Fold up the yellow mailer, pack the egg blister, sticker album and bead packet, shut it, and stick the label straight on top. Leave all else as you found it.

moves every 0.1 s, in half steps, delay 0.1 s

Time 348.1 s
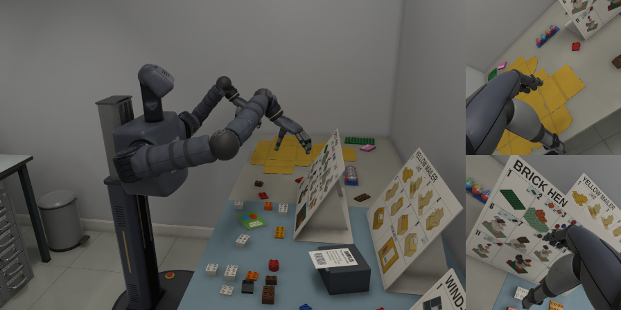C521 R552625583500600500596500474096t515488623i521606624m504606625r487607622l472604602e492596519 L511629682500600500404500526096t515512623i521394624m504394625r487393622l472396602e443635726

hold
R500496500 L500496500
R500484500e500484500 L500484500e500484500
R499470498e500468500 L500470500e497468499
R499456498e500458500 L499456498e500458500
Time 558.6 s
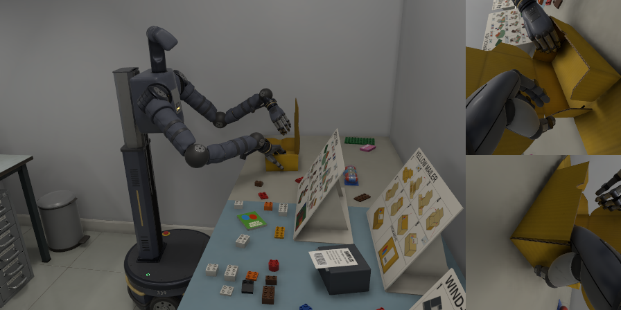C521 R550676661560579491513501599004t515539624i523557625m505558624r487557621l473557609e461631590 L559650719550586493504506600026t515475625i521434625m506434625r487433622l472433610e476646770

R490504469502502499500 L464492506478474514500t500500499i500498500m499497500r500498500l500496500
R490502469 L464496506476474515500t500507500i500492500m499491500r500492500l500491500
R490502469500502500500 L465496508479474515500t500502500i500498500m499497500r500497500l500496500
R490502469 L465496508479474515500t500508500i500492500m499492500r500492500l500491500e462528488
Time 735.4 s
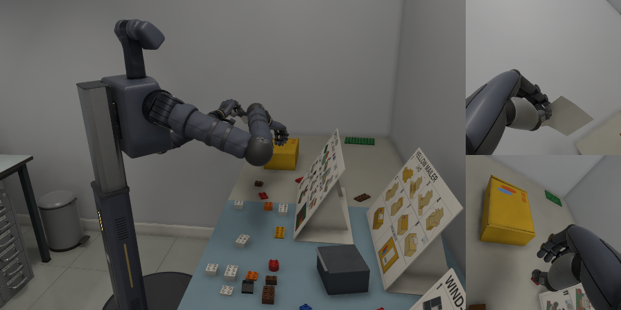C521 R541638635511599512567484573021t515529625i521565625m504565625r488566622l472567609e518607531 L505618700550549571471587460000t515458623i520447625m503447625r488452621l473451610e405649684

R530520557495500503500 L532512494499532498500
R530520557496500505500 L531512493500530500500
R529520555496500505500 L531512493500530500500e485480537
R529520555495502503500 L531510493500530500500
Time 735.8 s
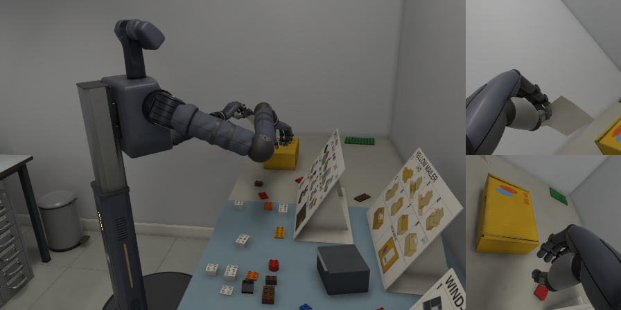C521 R547643647507599508568489573021t515529625i521565625m504565625r488566622l472567609e521609545 L512621698565550557463587467000t515458623i520447625m503447625r488452621l473451610e401647690

R530522557495502503500 L531512493500530500500
R528520553497500502500 L531512493500530500500
R517512532498500501500 L531510493500530500500
L532512492500530500500
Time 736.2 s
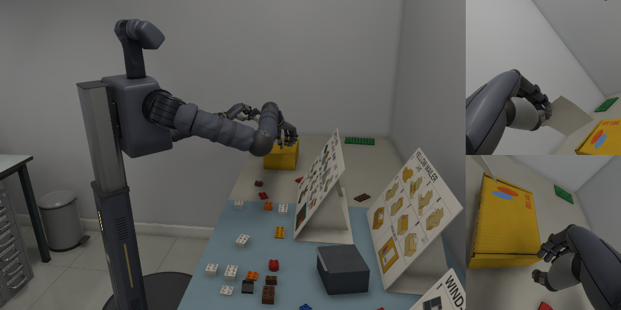C521 R554648659504600504568494573021t515529625i521565625m504565625r488566622l472567609e521610560 L520623696576550542456587476000t515458623i520447625m503447625r488452621l473451610e399643697

R502498499 L534510491500532500500
L534510491500532500500
L535512495500532500500
L535514495499532498500
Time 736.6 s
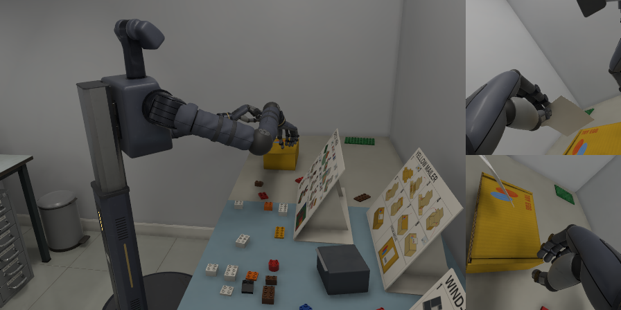C521 R555648660504600504568495573021t515529625i521565625m504565625r488566622l472567609e521610561 L527626693583550524452587487000t515458623i520447625m503447625r488452621l473451610e400639702

L534512493499532498500
L534510491500530500500
L535510492500530500500
L534512493500528500500
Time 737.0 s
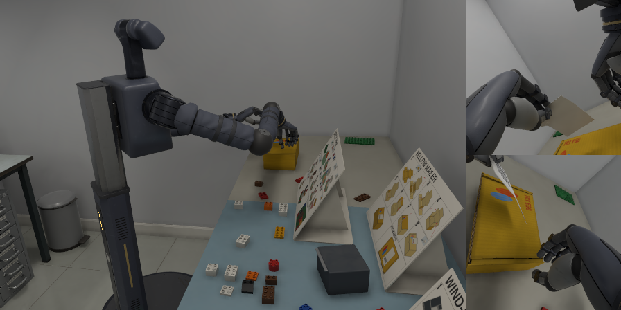C521 R555648660504600504568494573021t515529625i521565625m504565625r488566622l472567609e521610561 L535628691587550503450587498000t515458623i520447625m503447625r488452621l473451610e404636704

L520506497498518501500
hold
hold
R497498499 L499500498
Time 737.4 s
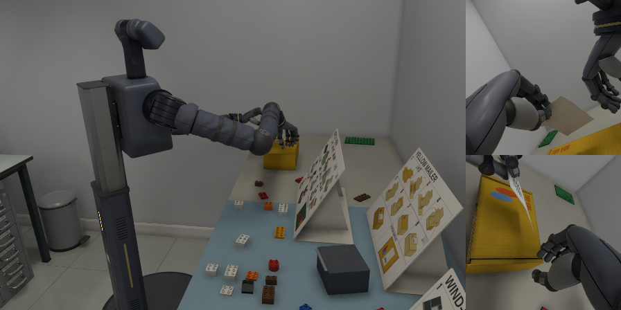C521 R555648660504600504568494573021t515529625i521565625m504565625r488566622l472567609e521610561 L540630690586550491450587505000t515458623i520447625m503447625r488452621l473451610e408634704

L502504499502500499500
L517516501508504497500
L532528502512508497500
L540534501514510496500
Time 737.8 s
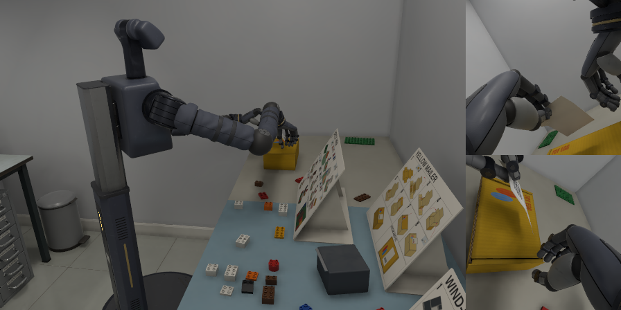C521 R554648660504600504568494573021t515529625i521565625m504565625r488566622l472567609e521610561 L541631690587549492451587507000t515458623i520447625m503447625r488452621l473451610e409636702

L538534500514510496500
L522522501509506499500
L506506501
hold
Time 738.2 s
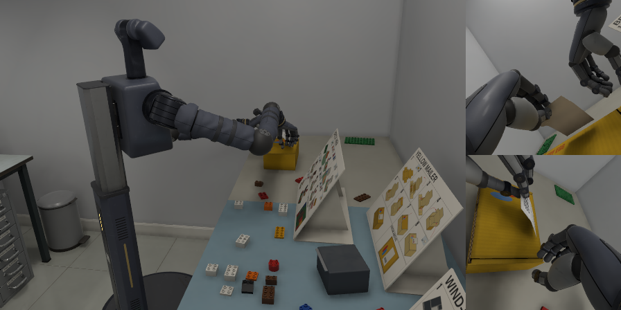C521 R555648660504600504568494573021t515529625i521565625m504565625r488566622l472567609e521610561 L548638690587549490454587518000t515458623i520447625m503447625r488452621l473451610e417638695

hold
hold
L502500499
L500508500
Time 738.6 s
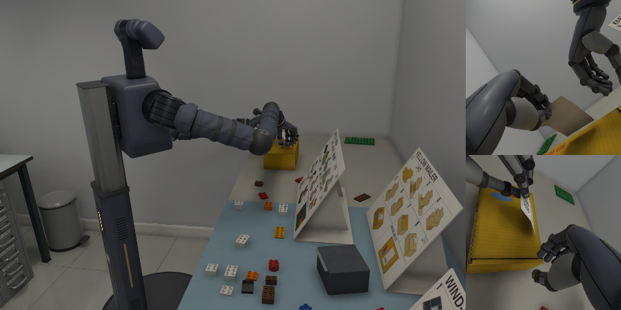C521 R555648660504600504568494573021t515529625i521565625m504565625r488566622l472567609e521610561 L548638690587549490453587518000t515458623i520447625m503447625r488452621l473451610e417638695

L499520498
L492530498
L482530502
R500500500 L477530505
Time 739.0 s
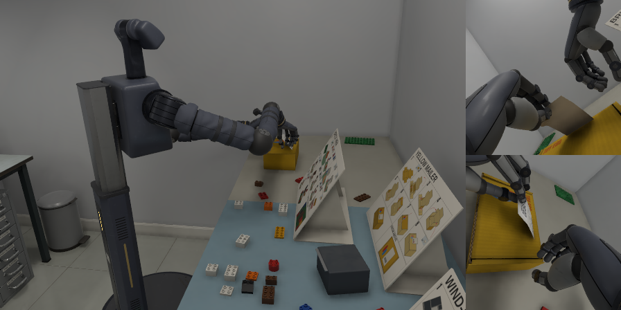C521 R555648660504600504568494573021t515529625i521565625m504565625r488566622l472567609e521610561 L548642690587549490453587518000t515458623i520447625m503447625r488452621l473451610e417640692

L478530506
L482534504e488522477
Re504494500 L485536502e490520473
L487536501e492516479
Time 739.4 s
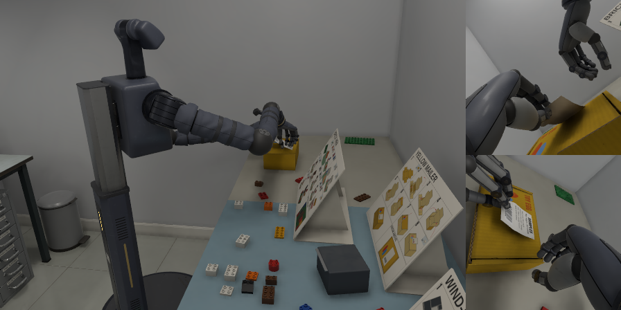C521 R555648660504600504568494573021t515529625i521565625m504565625r488566622l472567609e521610561 L543648691587549490453587518000t515458623i520447625m503447625r488452621l473451610e413644689

L488536503t499490496i500508497m501504498e494510483
L490530504e498508485
Le499504494
hold
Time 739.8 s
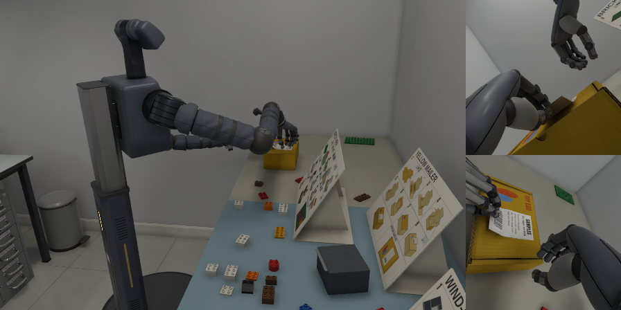C521 R555648660504600504568494573021t515529625i521565625m504565625r488566622l472567609e521609561 L540656692587549490454587518000t515458623i521447625m504447625r488452621l473451610e412646685

hold
L500500500
R506502517
R518508548
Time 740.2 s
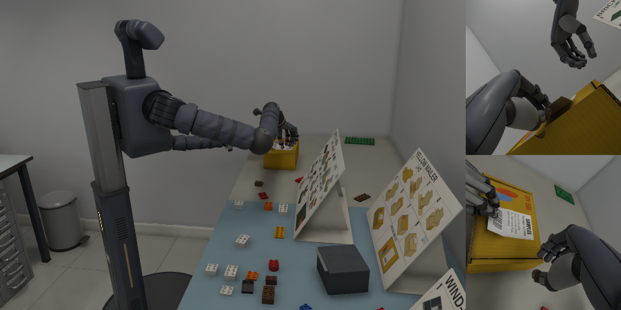C521 R555648660504600504568494573021t515529625i521565625m504565625r488566622l472567609e521609561 L540656692587549490454587518000t515458623i521447625m504448625r488451621l473451610e412647685

R525514574
R530518587
R526524580
R519532561
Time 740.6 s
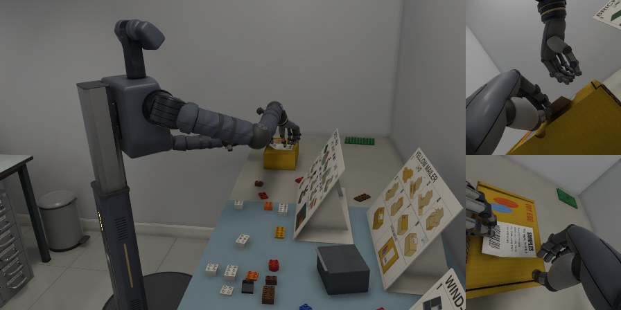C521 R560651674503600504568495573021t515529625i521565625m504565625r488566622l472567609e519608576 L540656692587549490453587518000t515458623i521447625m504448625r488451621l473451610e412647685

R510536536
R505532516 L500498500
R502522503 L500496500t500495498i500504498m500502499
R500516500 Lt501500500i500501500m500501500r500499500
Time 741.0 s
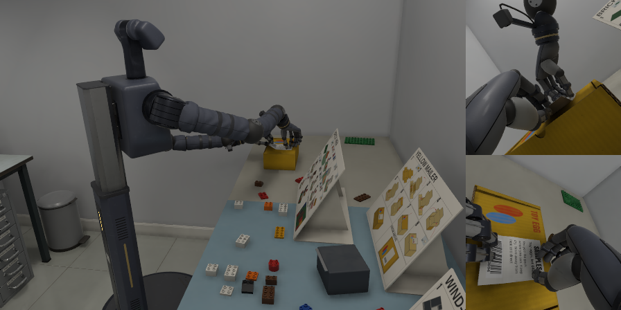C521 R562657683503600504568495573022t515529625i521565625m504565625r488566622l472567609e514608588 L540656692587549490453587518000t515458623i521447625m504448625r488451621l473451610e412647685

Lt500501500i500498500m500498500r500498500l500498500
Lt500502500i500497500m500497500r500496500l500497500
Rt501500500 Lt500504500i500496500m500495500r500495500l500495500
Lt500506500i500494500m500494500r500491500l500492500
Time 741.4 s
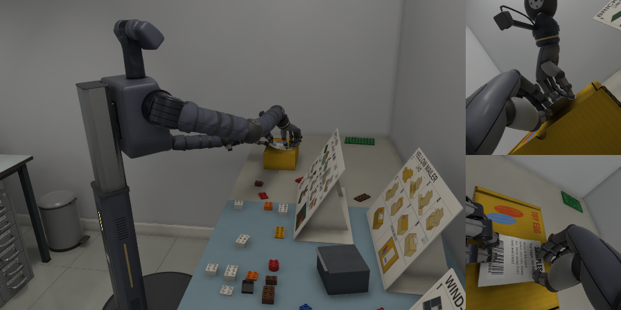C521 R562657683504600504568494573022t514529625i521565625m504565625r488566622l472567609e514608588 L540655691587549490454587518000t515460624i521446625m504446625r488450621l473449609e412646685

Rt502501500 Lt500507500m500495500r500491501l500488500
Lt500506501l499492500
Lt500505501r499497500l500495500
Lt500504501l500499500
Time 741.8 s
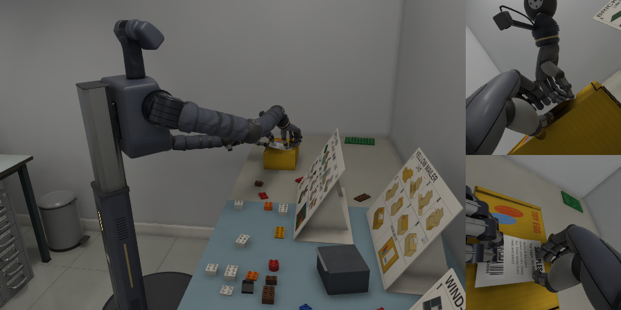C521 R562657683504600504568494573022t514528624i521565625m504565625r488566622l472567609e514608589 L540656691587549490454587518012t515467624i521440625m504440625r488440622l473438609e412646685

Rt503501500 L493502504
Rt503501499 L479502508t500501500
L467500511
L461502510t499500500
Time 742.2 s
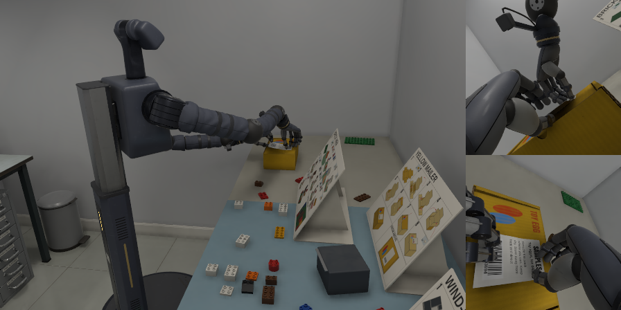C521 R562658683504600504568494573021t516529624i521565625m504565625r488566622l472567609e514608589 L538655692587549491454587518015t515470625i521440625m504440625r487439621l473437609e410647686

L466510509t500498500i500501500r500501500l500501500
Rt498500501 L466522509t500493498i500504499m500501499
R504512495 L469536510t500491497i500506498m500503499r500502500l500502500
Rt495499501 L475552506498500501500t501491497i500507498m500504499
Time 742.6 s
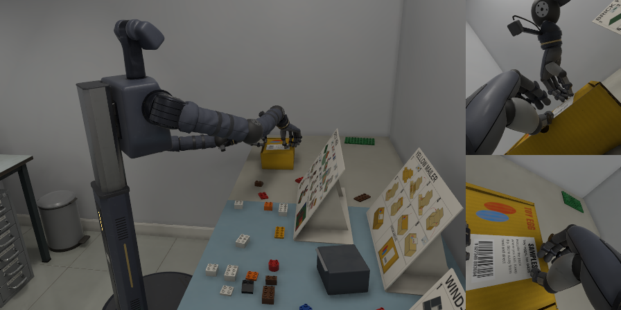C521 R562658683503600504568494573020t519530623i521565625m504565625r488566622l472567609e514608589 L531657694587548491454587518007t515463623i521441625m504440625r487440621l473438609e403649687

Rt494499501 L492552503
L509544499i499506498
R499514498t493498501 L515538498i499509497m500503499
R488514503t494496501 L512534497
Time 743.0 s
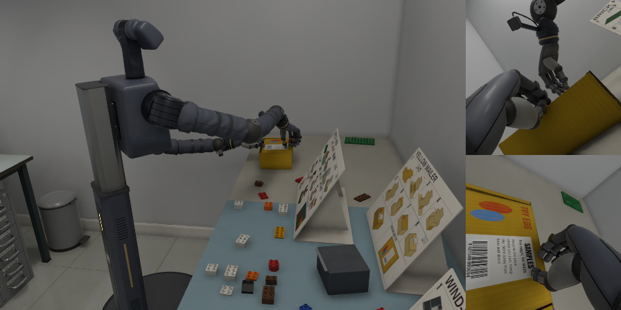C521 R561657683504600505568494573018t518532624i521565625m504565625r488566622l472567609e514608589 L529662694588547490455588518000t515443615i522439626m504442625r487441621l473439609e403650684

R479514504t495495501 L508534497t501511506
R473514505t498492501
R469514507t500491502 Lt501515508i499509498r500506500l500507500
R469514507t502491502 Lt501519509i499507498m501502500
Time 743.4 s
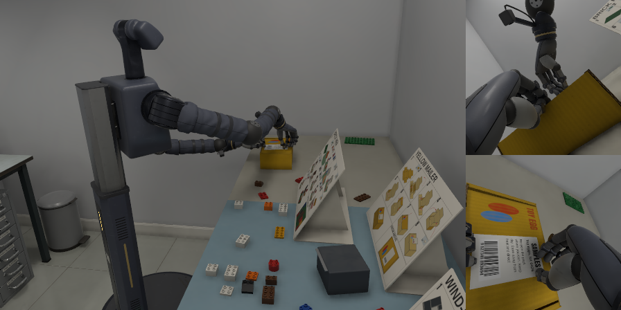C521 R557658684504600505568494573017t510533623i521565625m504565625r488566622l472567609e514610588 L530663694588547490455588518000t515441614i522439626m503442625r487441621l473439609e404650683

R470514509t504492502e500504496
R470514509t505493501 Lt501518509i499509498r500503500
R469512510t506493501 Lt501517508r500496500l500494500
R467512511t506495501 Lt501516508m500503499
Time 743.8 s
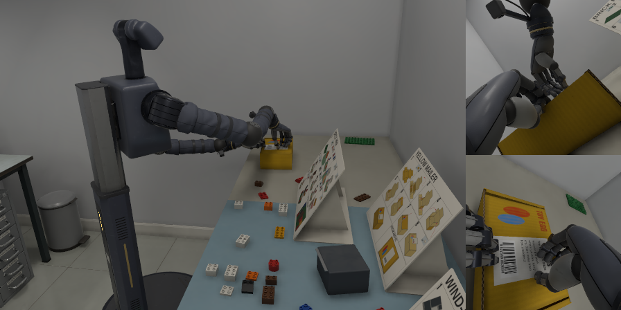C521 R550658685505600504568494573022t511528624i521565625m504565625r488566622l472567609e514610587 L530663694588547490455588518000t515441614i521438626m504442625r487446622l473446609e404650683

R467512511t506496501 Lt501517508r501499500l500496500
R469512510t506498501 Lt501519509l500505500
R473510510t508497501 Lt501520509i499508498r500501500
R480510510t511495502 Lt501521509i499507498r500501500
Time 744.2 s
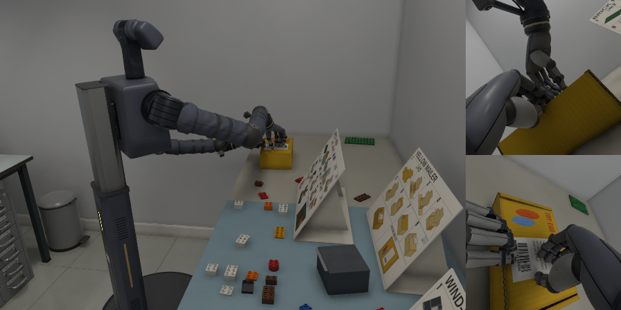C521 R544658686505600504568494573021t509529624i521565625m504565625r488566622l472567609e513612587 L530663694588547490455588518000t515441614i521438627m504442625r488444622l473442610e404650683

Rt513496501 L506532499m500502499
Lt501522509
Rt510500500 Lm501502500
Rt510501500 L504516500t501522510i500506498m501501500
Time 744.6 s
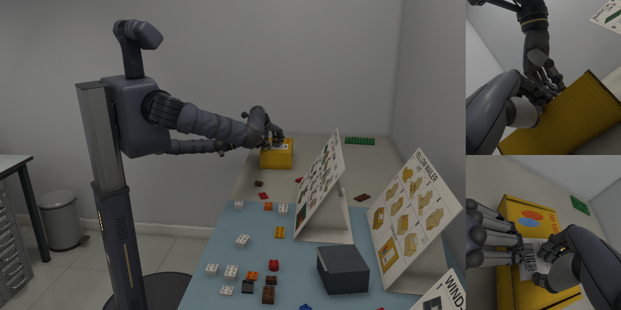C521 R542658687505600504568494573025t513525625i521565625m504565625r488566622l472567609e513612587 L530662694588547490455588518000t515441614i521438627m503442625r488445622l473446609e404650683

L504492500
Rt509503500 L500470500i500504499r500497500l500493500
L487456501t500520507m500498500l500495500
R498500504t507506500 L470468505t501517504m500499500r500497500l500495500
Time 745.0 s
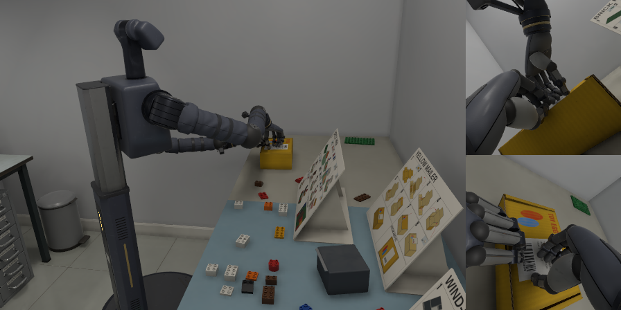C521 R542658687504600504568495573026t516524625i521565625m504565625r488566622l472567609e513612587 L530659694587549490453587518000t515454621i521442625m504443625r488444622l473445610e402649687

R501498502t504506499 L473488502t500508502l499498500
Rt501504499 Lt500501500
R502498499t499503499 Lt500496499l500499500
Rt498502500
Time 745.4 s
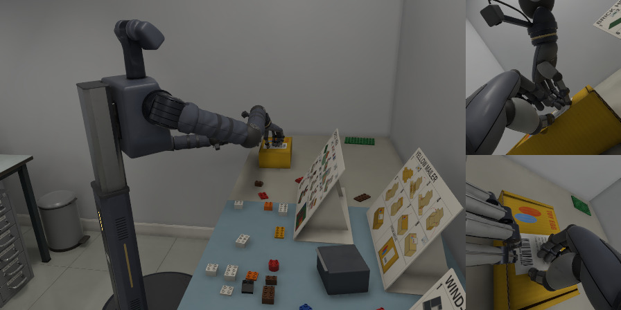C521 R542658688504600504568495573021t522529624i521565625m504565625r488566622l472567609e513612588 L525655695587549490453587517011t515469625i521443626m504442625r488442622l472440609e396649690

Rt495499500
R500500500t494498500
R525490499497496502500t495498500 L487528501
R558478495493492507500 L473564502
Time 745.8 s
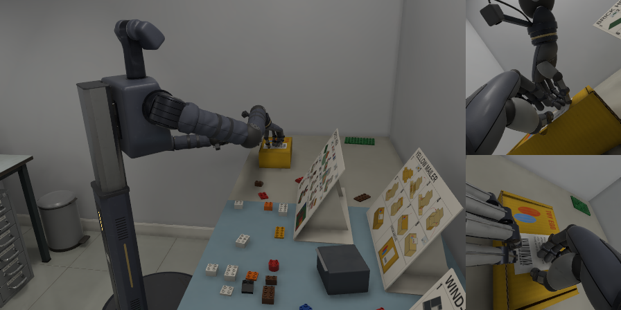C521 R542658688504600504568494573020t518530624i521565625m504565625r488566622l472567609e513612587 L525655695587549490453587518008t515465624i521443626m504442625r488442622l473440609e396648690

R574480494491490508500 L484566501
R570494495491490508500 L510538496
R547502497494494506500 L520516497
L511506498
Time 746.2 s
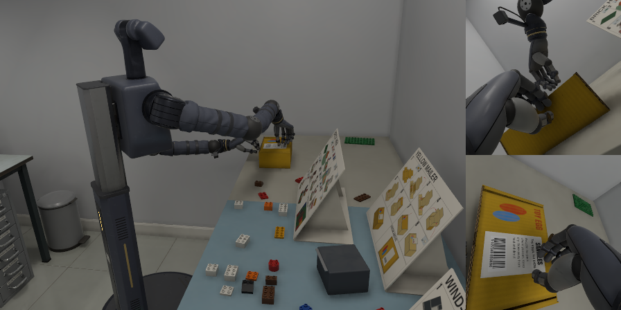C521 R555654686498600498563503577021t515529624i521565625m504565625r488566622l472567609e513605593 L523666695587548490454587518008t515465624i521443626m504442625r488441622l473440609e397651684

Li500499500
L499498498
hold
hold
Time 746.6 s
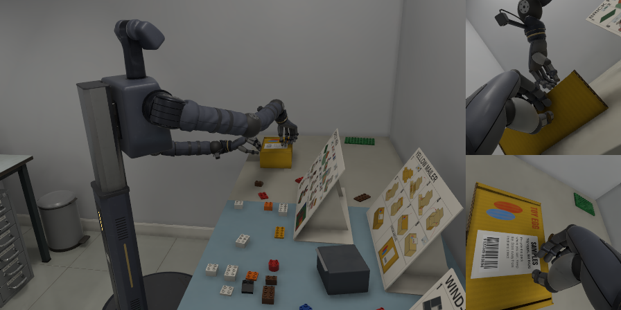C521 R557654686497600497563504578021t515529624i521565625m504565625r488566622l472567609e513604594 L524666694587549490453587518008t515465624i521442625m504442625r488441622l473440609e398651684

R498508513502496492500
R496516524505490485500
R494522520503492489500
R496522509501496494500
